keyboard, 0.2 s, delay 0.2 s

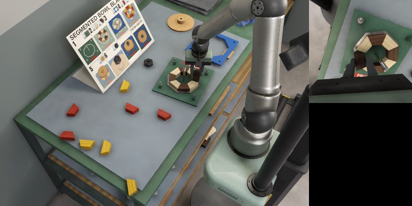R 180 1083 993, 0 100 0, -100 0 6, 29. Camera 1162, -1 80 61, 100 1 0

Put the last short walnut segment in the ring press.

> f7 s1 e1 x11
